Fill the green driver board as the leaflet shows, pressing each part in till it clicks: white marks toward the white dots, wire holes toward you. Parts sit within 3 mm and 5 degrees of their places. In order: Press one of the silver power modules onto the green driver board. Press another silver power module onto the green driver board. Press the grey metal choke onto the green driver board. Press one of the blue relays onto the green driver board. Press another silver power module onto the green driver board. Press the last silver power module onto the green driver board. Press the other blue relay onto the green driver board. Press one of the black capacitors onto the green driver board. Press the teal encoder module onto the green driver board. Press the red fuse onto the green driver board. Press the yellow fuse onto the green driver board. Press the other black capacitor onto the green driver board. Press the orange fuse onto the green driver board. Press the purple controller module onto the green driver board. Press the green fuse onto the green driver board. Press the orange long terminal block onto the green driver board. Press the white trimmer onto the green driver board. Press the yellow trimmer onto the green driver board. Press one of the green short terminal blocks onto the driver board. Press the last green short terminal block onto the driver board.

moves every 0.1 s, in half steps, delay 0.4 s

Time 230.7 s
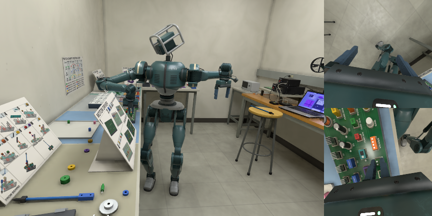C516 R444609574498594533600499509013e384557598 L611568564500600500415500448110e637531632

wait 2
R501502498
R501506498
R500508500
R501510498
hold
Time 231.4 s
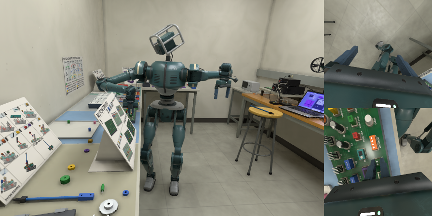C516 R444611574498594533600499509013e384558598 L611568564500600500415500448110e637531632

hold
R501506498
R501502498
R501500498
R501498498
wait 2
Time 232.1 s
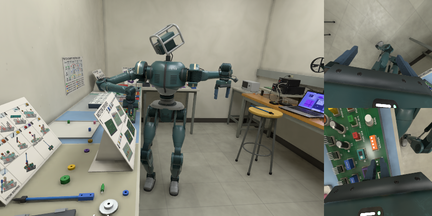C516 R444611574498594533600499509013e384558598 L611568564500600500415500448110e637531632

R501502498
R501506498
hold
R501502498500500500514
R501502498500500500508
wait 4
R500488500
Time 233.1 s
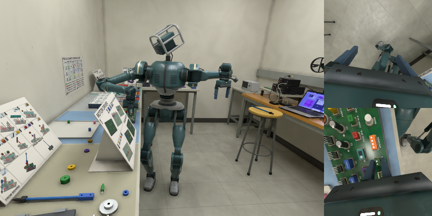C516 R444611574498594533600499509021e384558598 L611568564500600500415500448110e637531632

R497476501
R487476496498498499500
R469484490496498500500
R442490481494496499500
R415494473490494497500
R395498465487492498500
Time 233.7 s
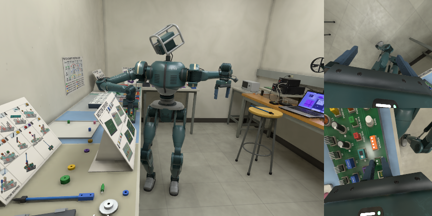C516 R444609574498594533600499509021e384557598 L611568564500600500415500448110e637531632

R383500462486490498500
R378502459486490498500
R379504460486490498500
R379504462486490498500
R377506461484490497500
